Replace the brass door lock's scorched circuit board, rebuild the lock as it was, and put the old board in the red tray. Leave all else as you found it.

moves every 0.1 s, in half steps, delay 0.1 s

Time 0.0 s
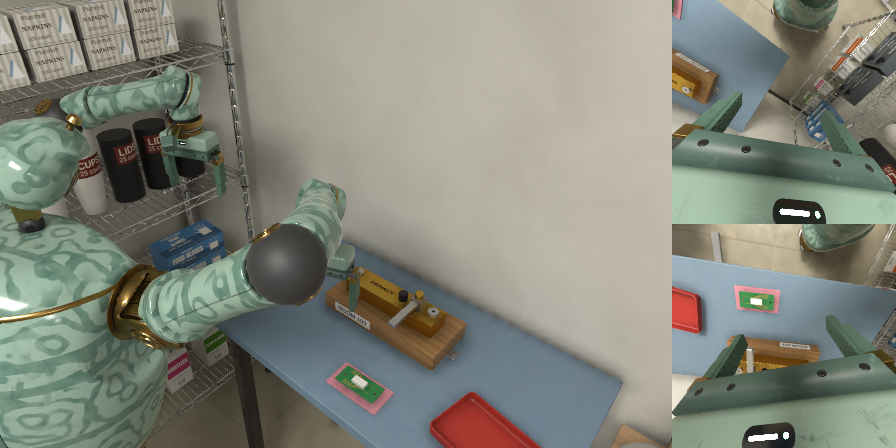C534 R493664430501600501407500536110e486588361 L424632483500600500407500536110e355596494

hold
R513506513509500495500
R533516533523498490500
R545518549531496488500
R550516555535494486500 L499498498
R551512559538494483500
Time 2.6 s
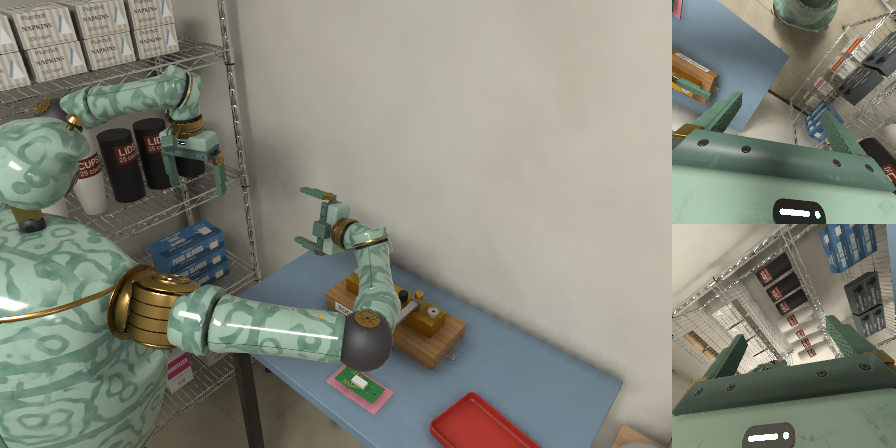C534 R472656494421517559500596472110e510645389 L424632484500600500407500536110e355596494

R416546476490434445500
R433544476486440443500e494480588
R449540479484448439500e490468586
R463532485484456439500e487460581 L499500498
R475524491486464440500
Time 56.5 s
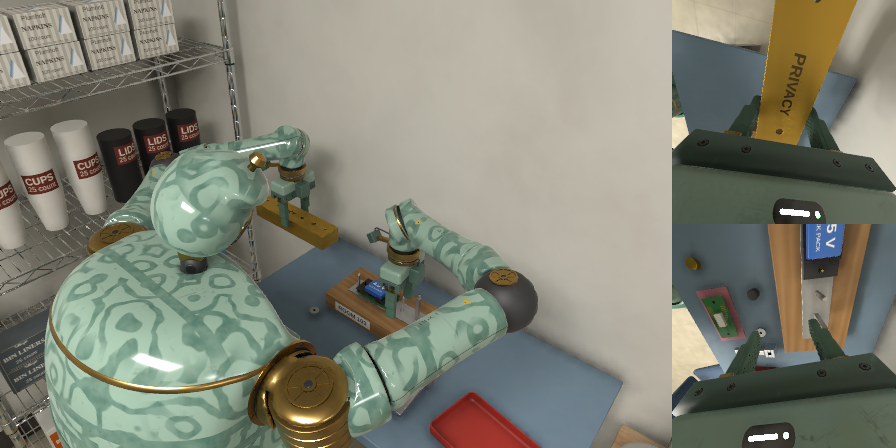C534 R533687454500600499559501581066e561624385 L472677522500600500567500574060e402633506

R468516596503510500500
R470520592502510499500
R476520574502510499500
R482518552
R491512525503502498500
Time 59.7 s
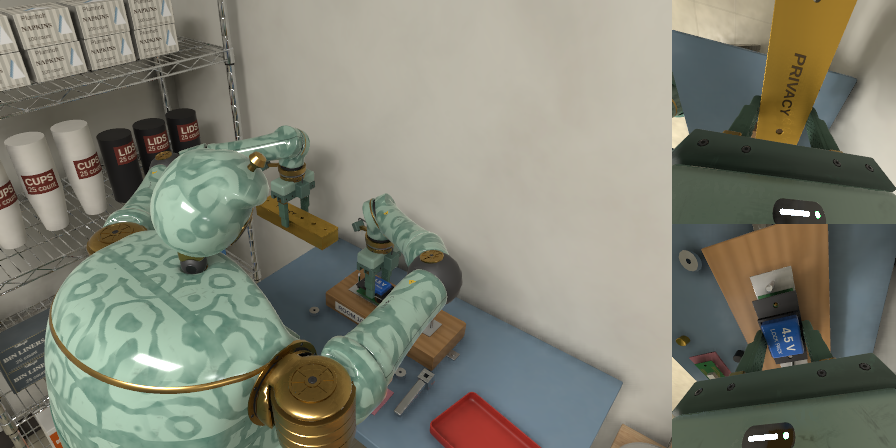C534 R525699480500600500567500574049e541634410 L472677522500600500567500574060e402633506

R499476498
R499480498
hold
hold
hold
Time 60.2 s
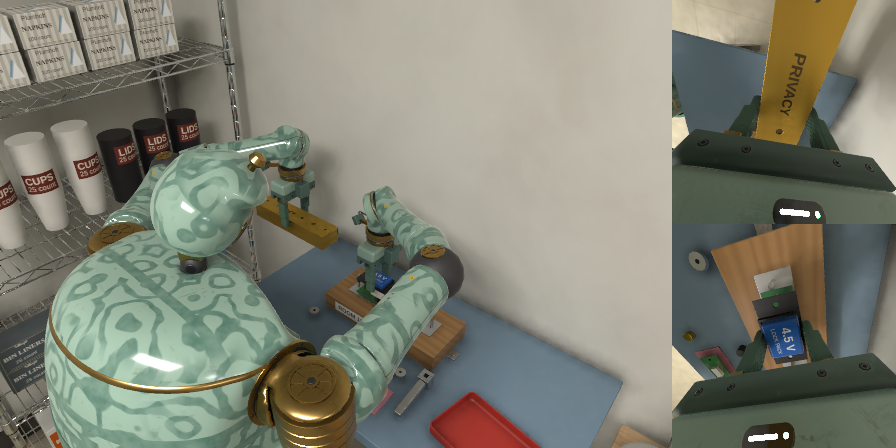C534 R525695480500600500567500574049e541631410 L472677522500600500567500574060e402633506

hold
R491486492
R478474482
R459476463
R442488448
R434504440
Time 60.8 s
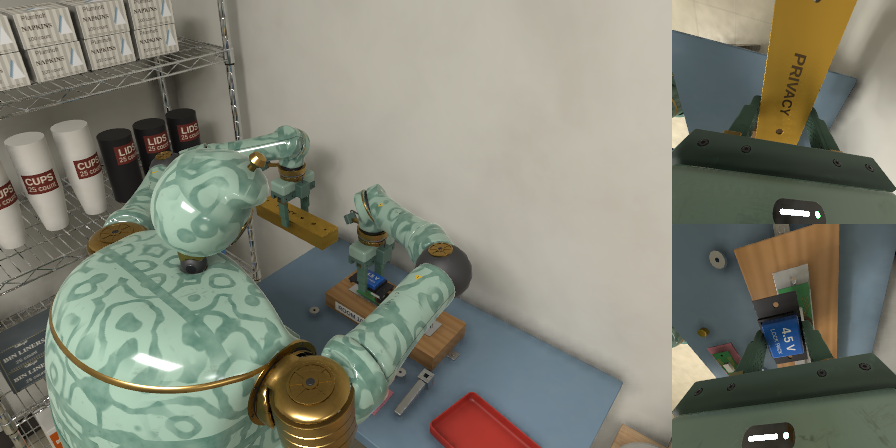C534 R516691473500600500567500574049e544628407 L472677522500600500567500574060e402633506

R431518440e516518488
R433536443
R442552448
R454566460
R468572472
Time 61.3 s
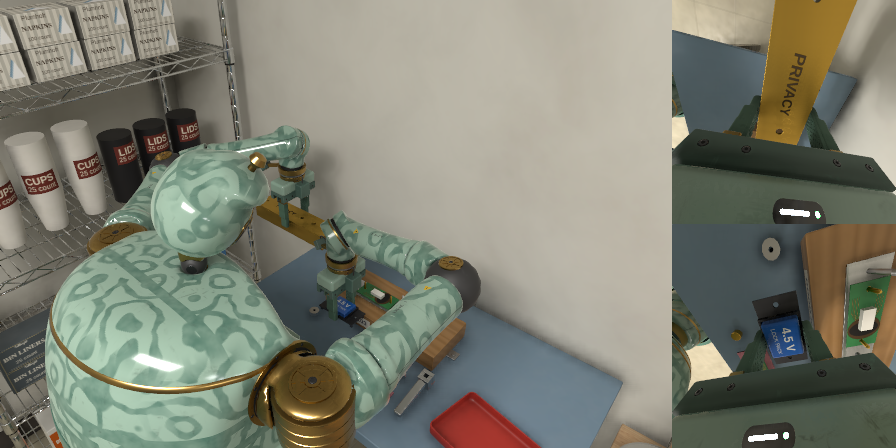C534 R500703459500600500568500574049e547636405 L472677522500600500567500574060e402633506

R482562483
R491546492
R498532497
R499524498
R499512498
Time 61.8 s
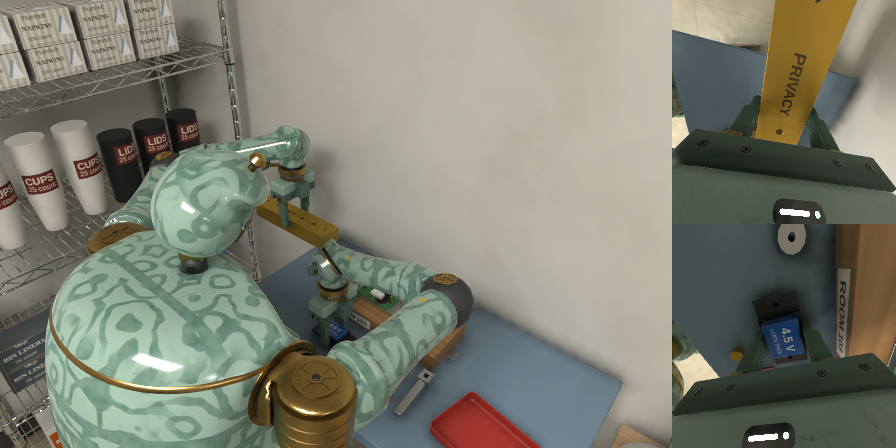C534 R498716457500600500567500574049e545644405 L472677522500600500567500574060e402633506

hold
hold
R499502498503500500517
hold
R500502497500500500500
hold
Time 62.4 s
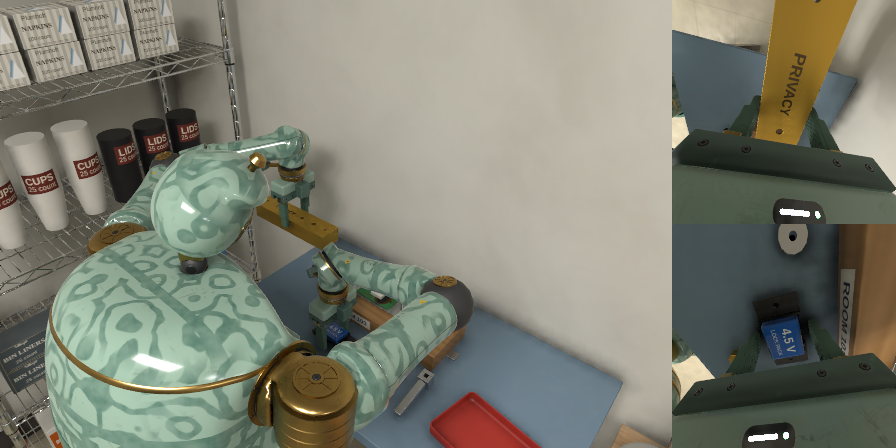C534 R498717457500600500567500574066e546645405 L472677522500600500567500574060e402633506

R500486500
R500464500
R505444504500500500493
R514434512
R534440527
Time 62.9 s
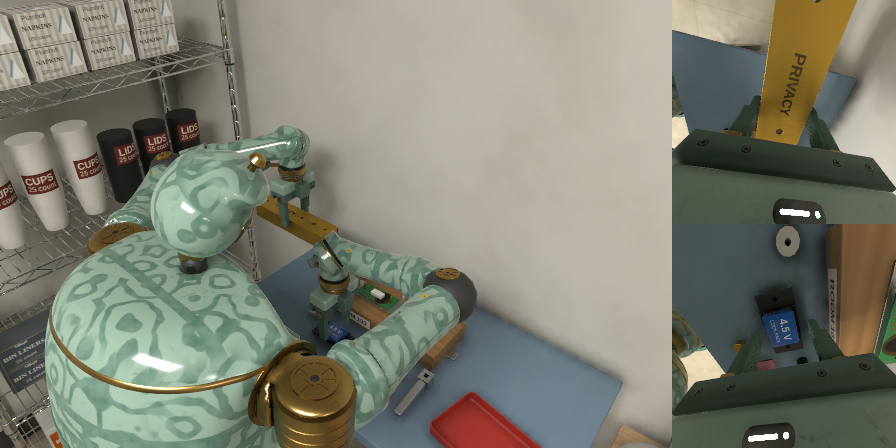C534 R499706458500600500567500574059e547638405 L472677522500600500567500574060e402633506

R557452547500500500493
R572466561
R579482566500500500493
R576496563
R566506555502500499493
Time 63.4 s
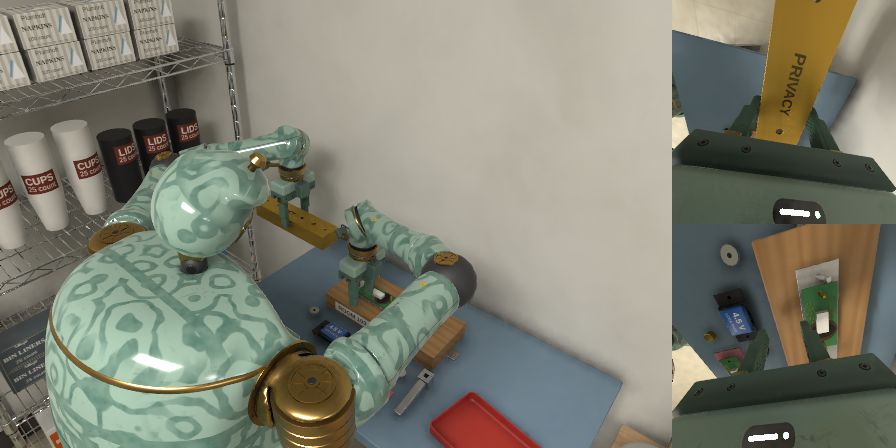C534 R518698474499600500567501574045e544633407 L472677522500600500567500574060e402633506

R548516539
R523524520502500499493
R506522505
hold
hold
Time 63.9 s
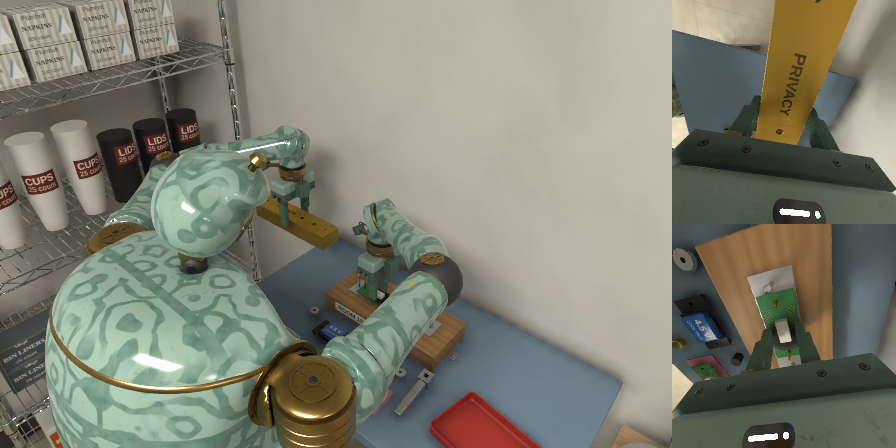C534 R525703480500600500567500574031e541636410 L472677522500600500567500574060e402633506

hold
R499500498500500500495
hold
R499498498500500500495
hold
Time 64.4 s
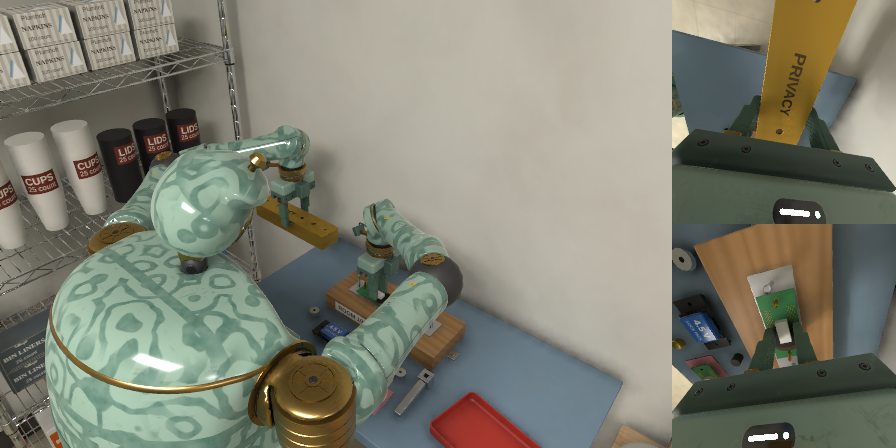C534 R525703480500600500567500574021e541636410 L472677522500600500567500574060e402633506

R499498498500500500495
hold
R499500498500500500495
hold
R500488497500500500495
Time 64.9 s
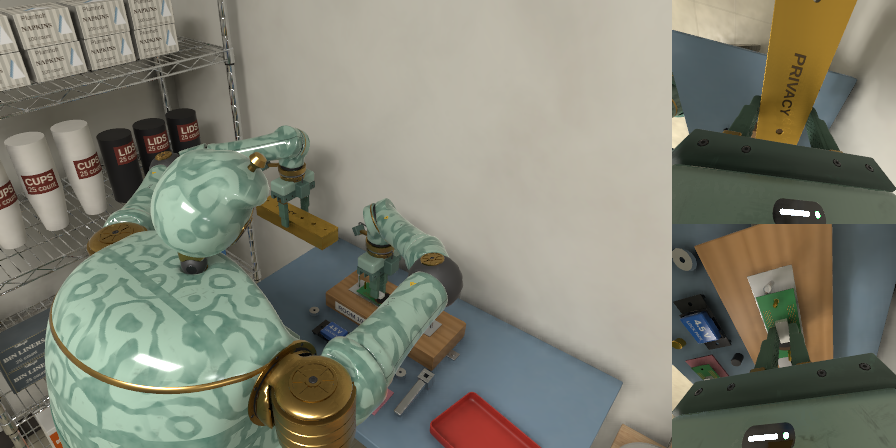C534 R525703480500600500567500574015e541636410 L472677522500600500567500574060e402633506

R502470499500500500504
R502450499
R502438496
R507432482
R516426465e531462468
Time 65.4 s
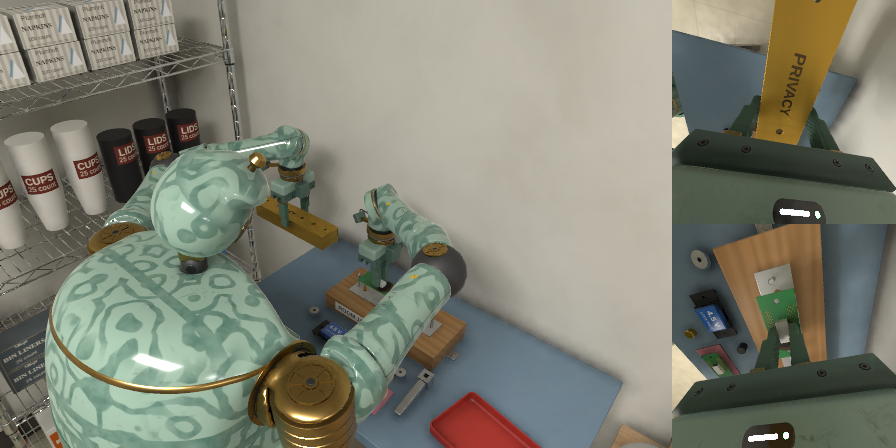C534 R526689478500600501567500574015e543627408 L472677522500600500567500574060e402633506

R527432444e546462449
R536452422
R542474410
R545490405
R545502402
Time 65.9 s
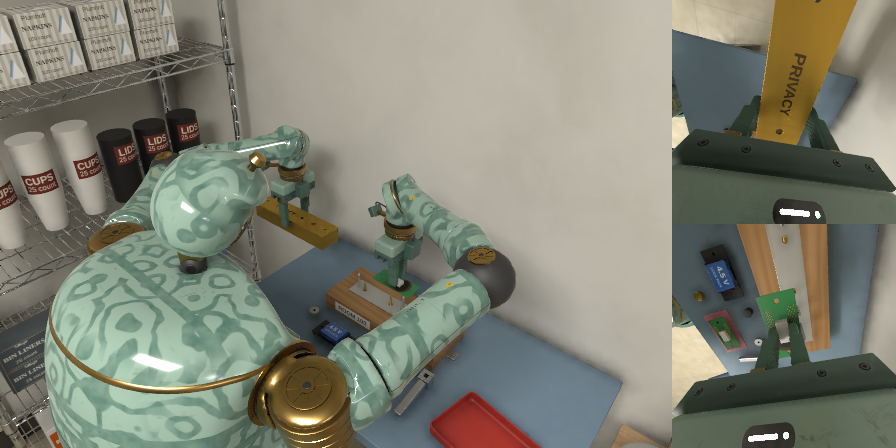C534 R535678458500600501567499574015e558620389 L472677522500600500567500574060e402633506

R545512402
R544520403
R542524404
R543528406
R543532406
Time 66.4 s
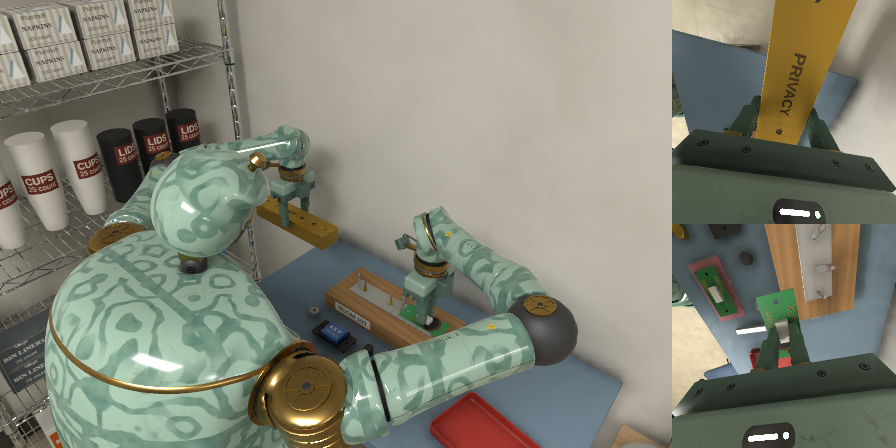C534 R548684432500600501567500574015e569623363 L472677522500600500567500574060e402633506

R543534406
R542536407
R542536410
R540538411
R538540412
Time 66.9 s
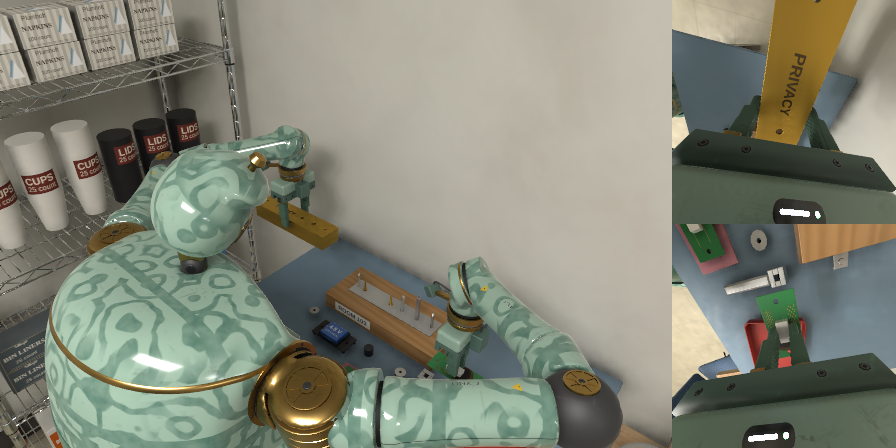C534 R559693410500600501567500574015e571627341 L472677522500600500567500574060e402633506

R538544412
R536542422
R530538437
R518528458
R508512481
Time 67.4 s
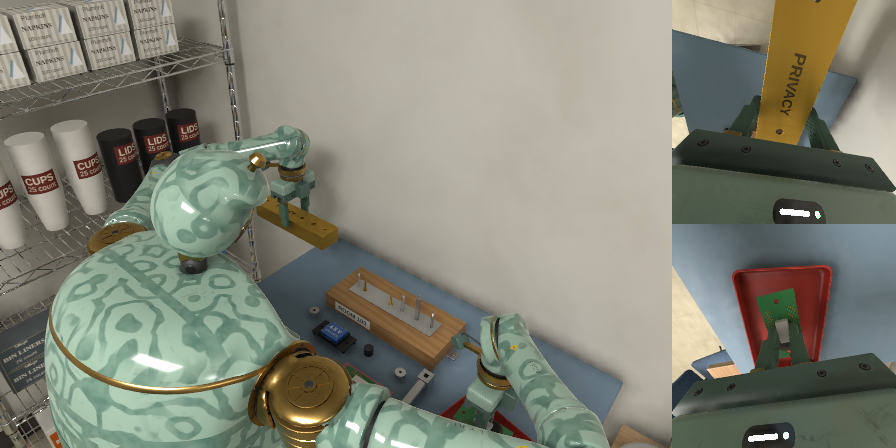C534 R568705389499600501568500574015e566634319 L472677522500600500567500574060e402633506

hold
hold
R497498500
hold
hold
R500506500
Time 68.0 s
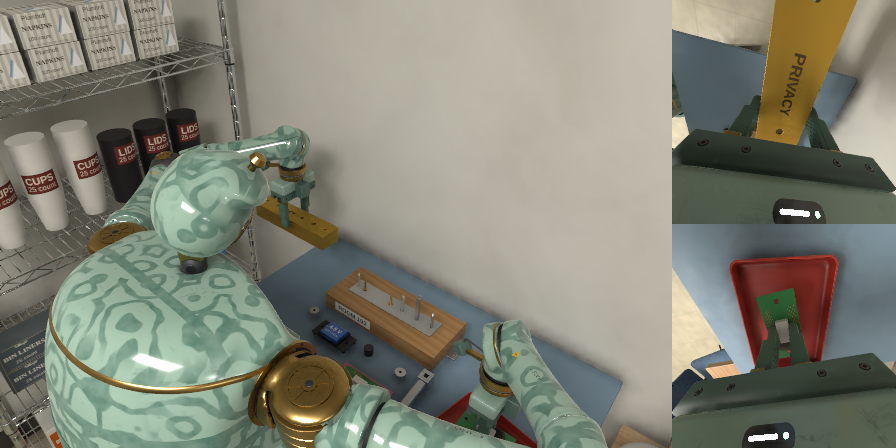C534 R568705388500600500567500574015e565634317 L472677522500600500567500574060e402633506

R500522500
R499532498
R499534498
R499530498
R499522498
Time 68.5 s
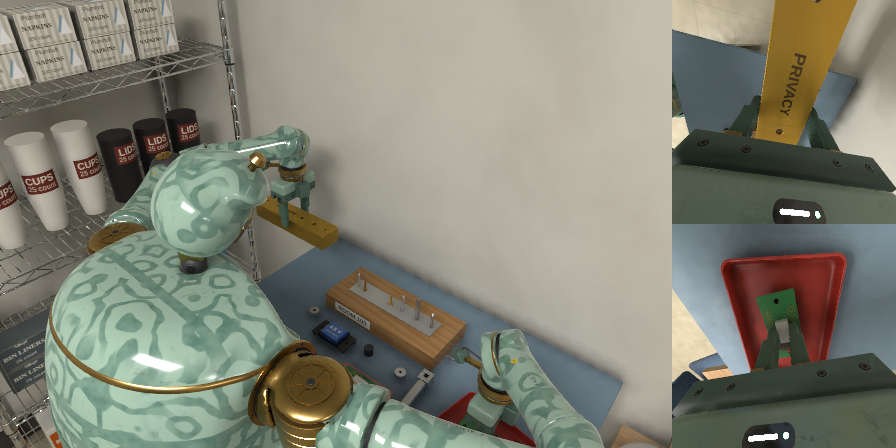C534 R569712388500600500568500574015e566636319 L472677522500600500567500574060e402633506

R499512498
hold
hold
R499502498500500500515
hold
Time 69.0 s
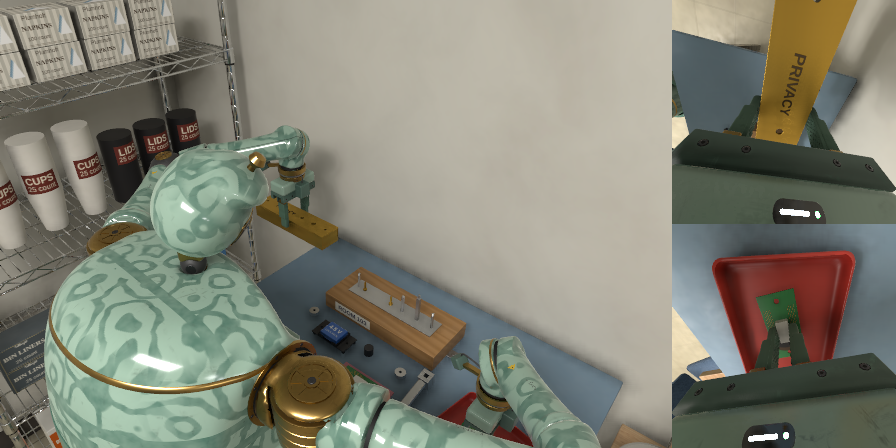C534 R569715388500600500568500574017e566637319 L472677522500600500567500574060e402633506

hold
hold
R496488501
R491472505
R472464516
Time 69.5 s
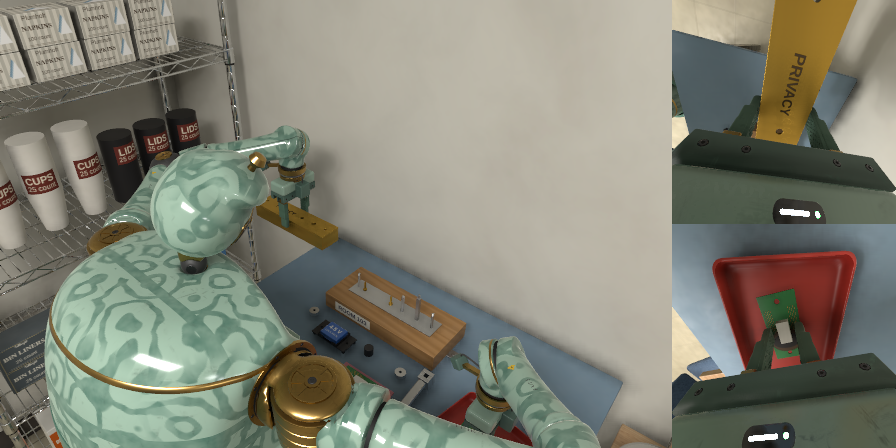C534 R568714388500600500567500574030e566637319 L472677522500600500567500574060e402633506

R444466533500498500500
R423472547
R413480554500498500500e521488573
R408488554500496500500
R406490555
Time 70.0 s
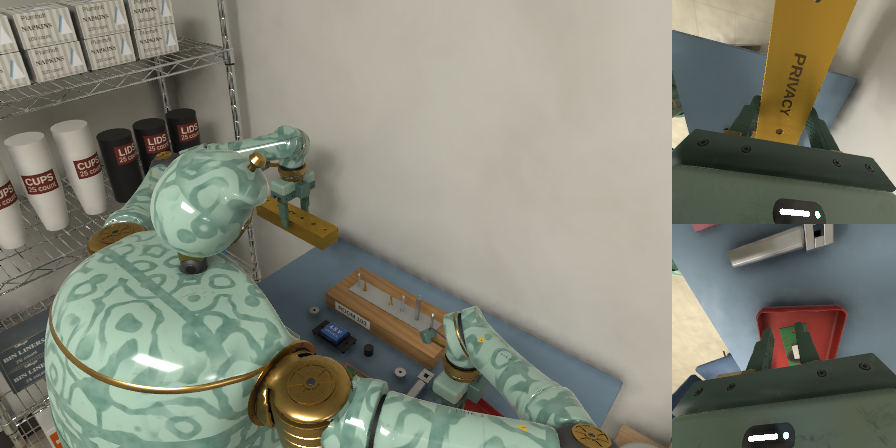C534 R550706400500600500566500575030e570634335 L472677522500600500567500574060e402633506

R406494555501498502500
R407498557501498502500
R407500557
R407502557501496502500
R415506550
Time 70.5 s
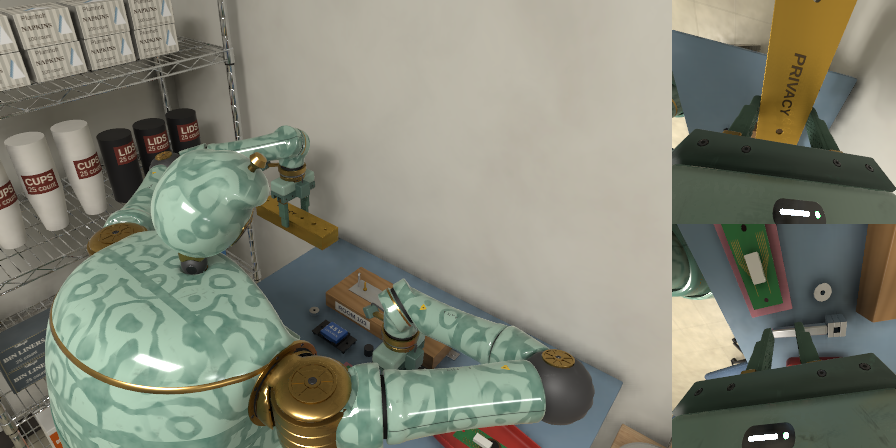C534 R527705414500600500565500576030e571635359 L472677522500600500567500574060e402633506

R434510539
R458510525
R483504511
hold
hold
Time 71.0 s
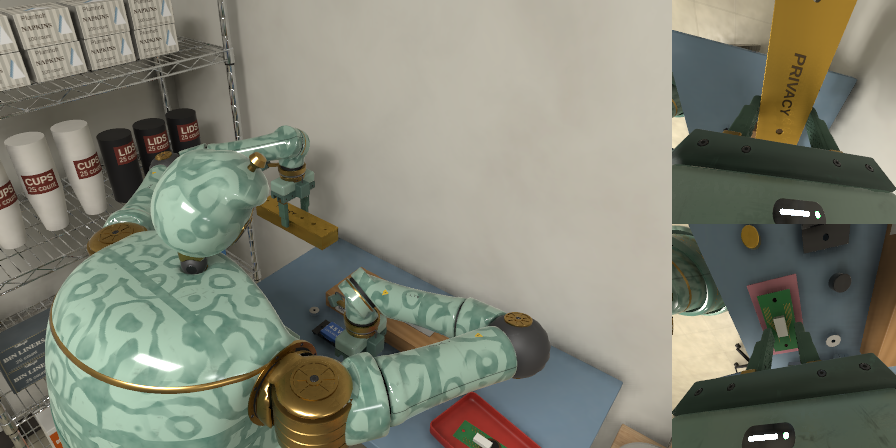C534 R512707423500600500564500577030e566639377 L472677522500600500567500574060e402633506

hold
R498514491
R497530487500502500500
R498526491
R498516497500502500500
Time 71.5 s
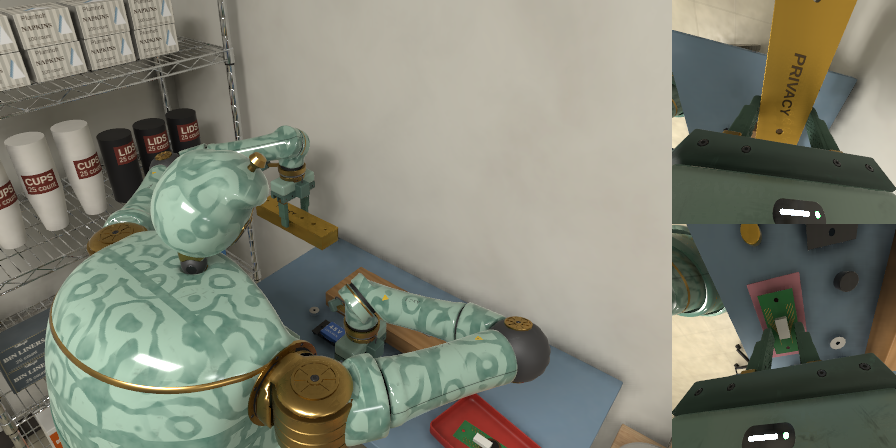C534 R512711421500600500564500577030e566642376 L472677522500600500567500574060e402633506

R499510498
R500506500
hold
R499500498
R499500498500500500495
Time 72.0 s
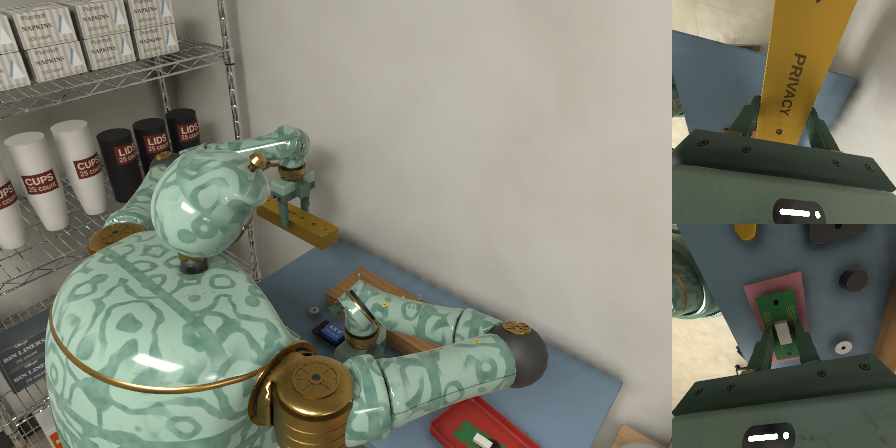C534 R512714421500600500565500576030e566643376 L472677522500600500567500574060e402633506

hold
hold
R499500498500500500495
hold
R499500498500500500495
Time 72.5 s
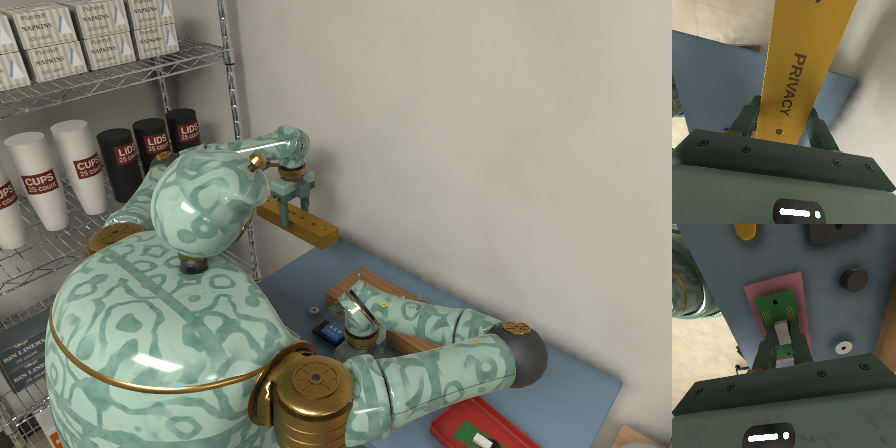C534 R512714421500600500565500576020e566643376 L472677522500600500567500574060e402633506

hold
R499500498500500500495
hold
R500500497500500500495
R500496500500500500504
R501484504
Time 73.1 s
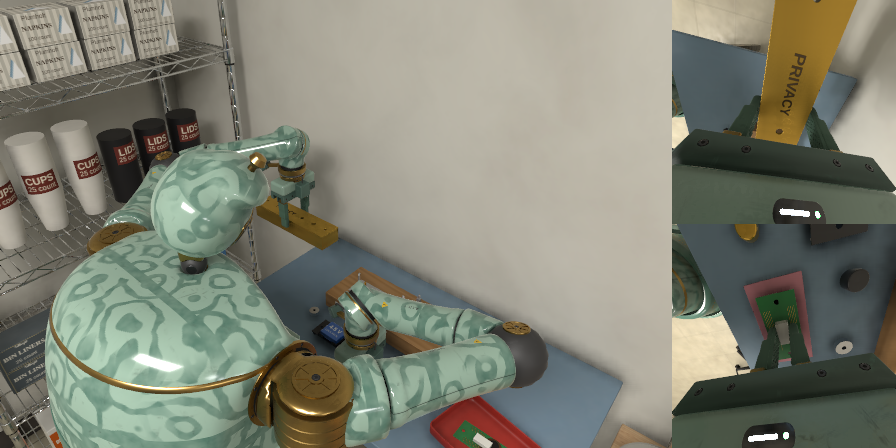C534 R512714421500600500565500576015e566643376 L472677522500600500567500574060e402633506

R501470512
R507460532
R514456557
R517452575502502499500
R518452585502502499500
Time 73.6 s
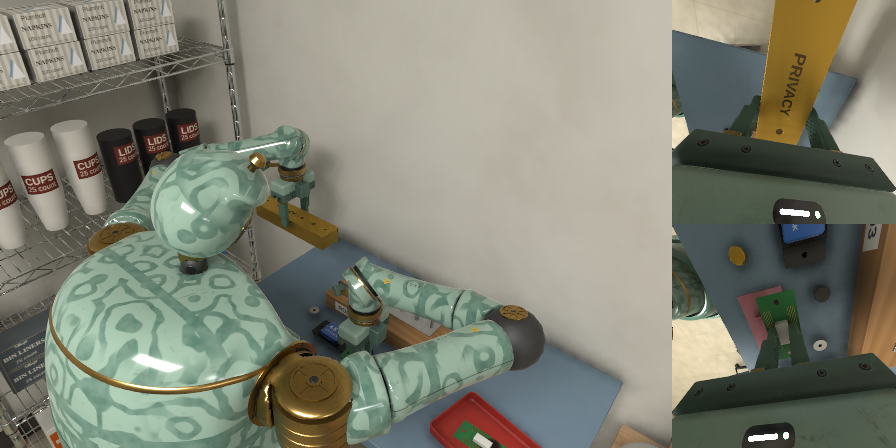C534 R514703433500600500565500576015e564636382 L472677522500600500567500574060e402633506

R519454587
R520456588500502500500
R521460590
R521464593
R521468595502502499500
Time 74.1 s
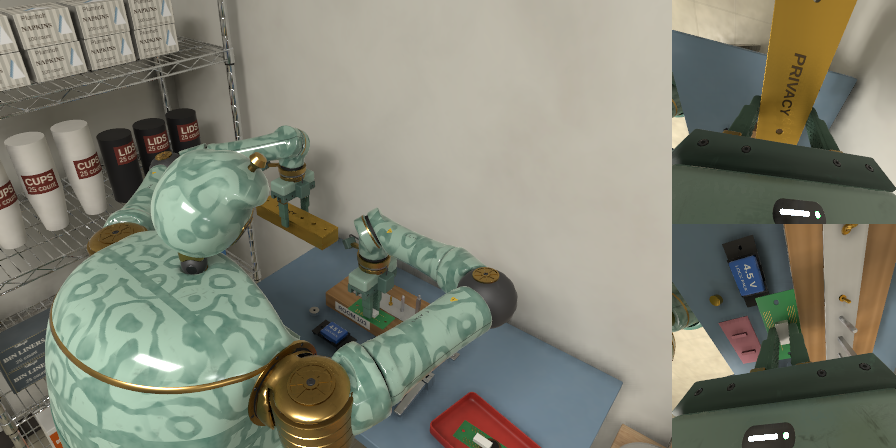C534 R520691458499600499566501575015e555629396 L472677522500600500567500574060e402633506

R519478594
R518496582
R517514568
R511530544
R506538521503502498500
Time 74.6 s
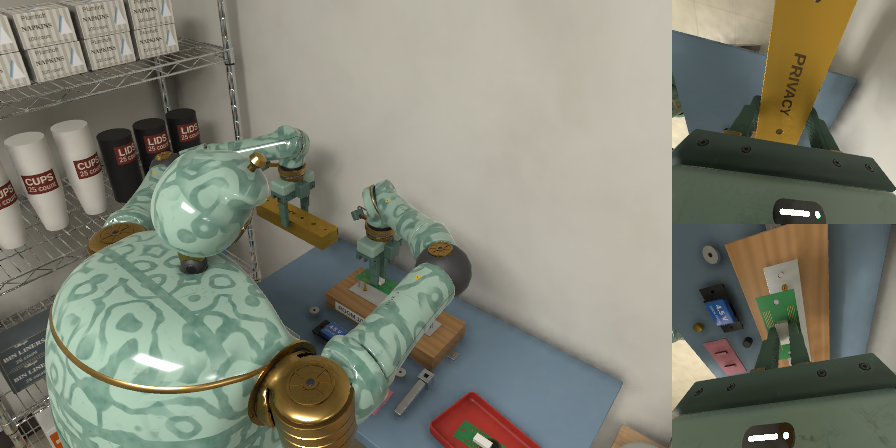C534 R524692479499600499567501574015e542630409 L472677522500600500567500574060e402633506

R502528506
hold
hold
hold
R499502498
R499504498
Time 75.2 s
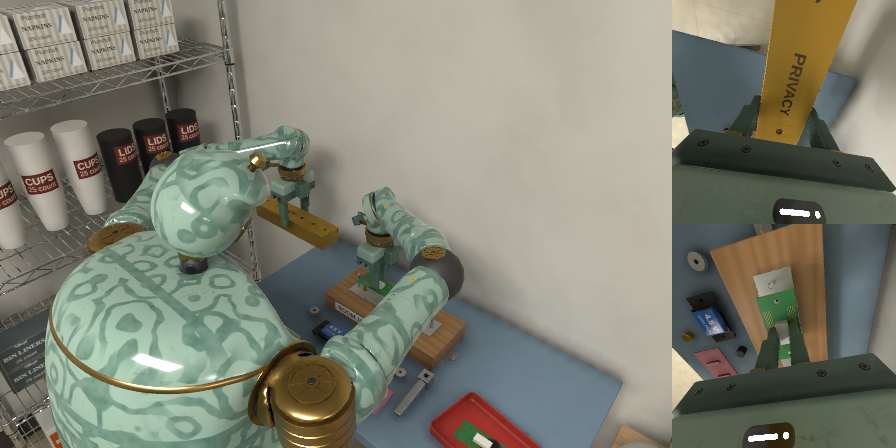C534 R525695480500600500567500574015e541632410 L472677522500600500567500574060e402633506

R499506498
R499508498
R499510498
R499508498
R499504498
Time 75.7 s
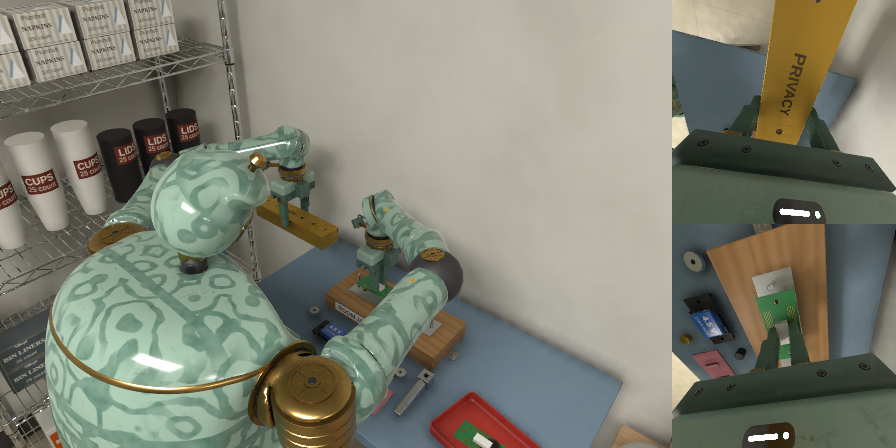C534 R525698480500600500567500574015e541634410 L472677522500600500567500574060e402633506

hold
hold
R499508498
R499514498
R499518498
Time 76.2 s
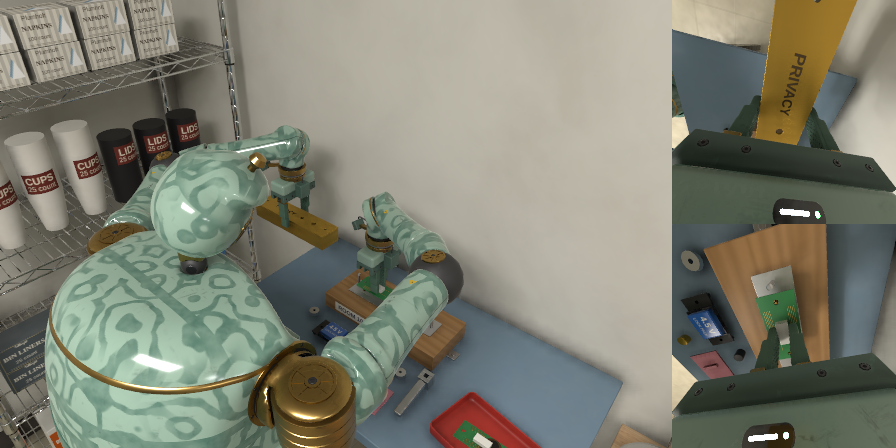C534 R525699480500600500567500574015e541634410 L472677522500600500567500574060e402633506

R500514500
R499512498
R497510500
hold
hold
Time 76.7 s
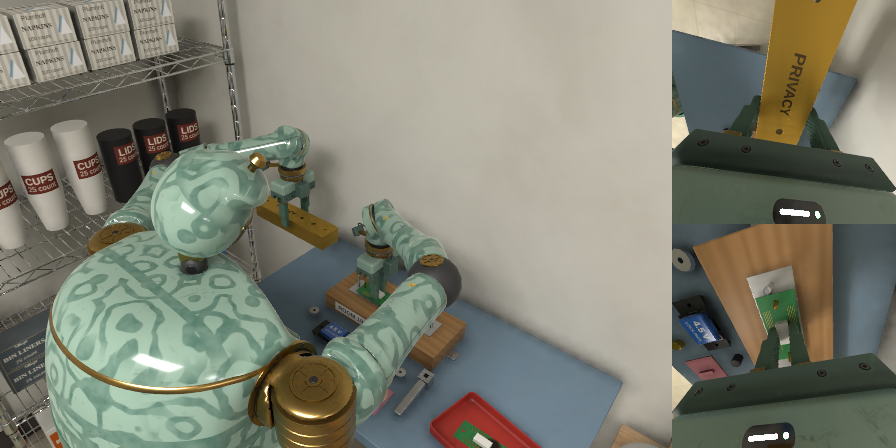C534 R525703480500600500568500574015e540637410 L472677522500600500567500574060e402633506

R499498498501498502500
hold
hold
R498498501500500500515
hold
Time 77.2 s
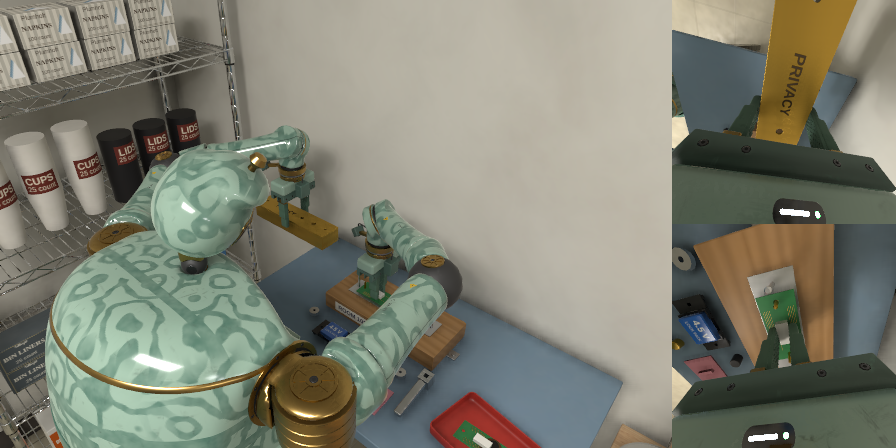C534 R525703480500600500567500574015e541637410 L472677522500600500567500574060e402633506

hold
R500498497
R500496497
R496486495
R489478489500500500514
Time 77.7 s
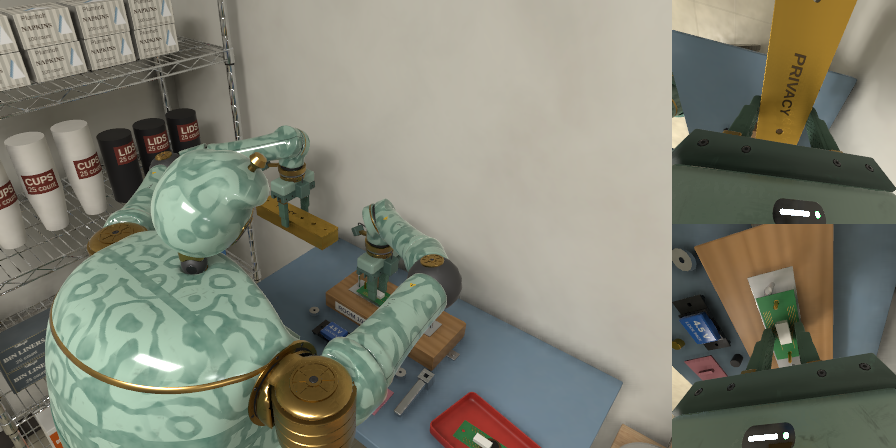C534 R524702480500600500567500574030e541636410 L472677522500600500567500574060e402633506

R470480470
R450486455500500500524
R436494443
R427502435500500500507
R425512432
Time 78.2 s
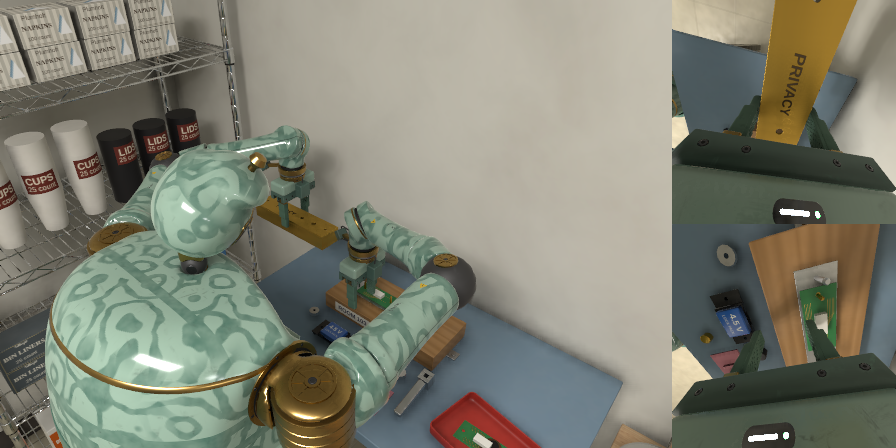C534 R510700467500600501567499574066e546633405 L472677522500600500567500574060e402633506

R428522437498500501500e505524496
R446532453
R467536470
R482524483
hold
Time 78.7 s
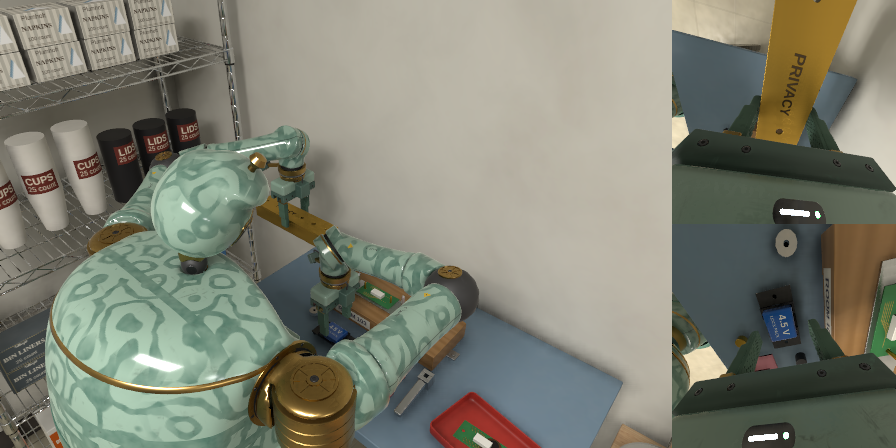C534 R498707457500600500567500574066e547639405 L472677522500600500567500574060e402633506

R499500498
hold
hold
R499506498
R499514498
R499520498
